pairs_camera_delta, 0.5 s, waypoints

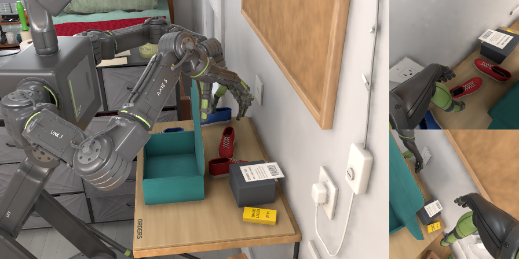R 72 -52 1063, 17 87 46, 81 -39 44, 96, tips 15 -12 123, 21 106 124, 4 106 125, -13 107 122, -28 104 102. L 108 -55 1445, -20 93 30, -97 -24 9, 71, tips 15 -4 124, 21 -90 126, 4 -90 125, -12 -90 122, -27 -92 108. Base. Camera 836, -4 -86 -51

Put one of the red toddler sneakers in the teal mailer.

R: position x=+0 y=+0 z=+0 thumb thumb_x=+0 thumb_y=+0 thumb_z=+0 index index_x=+0 index_y=+0 index_z=+0 ring ring_x=+0 ring_y=+0 ring_z=+0 little little_x=+0 little_y=+0 little_z=+0 | L: position x=+3 y=+32 z=+13 rotation rx=-0.5 ry=-0.1 rz=+0.0 grip=+1 thumb thumb_x=+0 thumb_y=+0 thumb_z=+0 index index_x=+0 index_y=+0 index_z=-1 middle middle_x=+0 middle_y=+1 middle_z=+0 ring ring_x=+0 ring_y=+0 ring_z=+0 little little_x=+0 little_y=-1 little_z=+0 | base forward=+0 left=+0 turn_left=+0.0
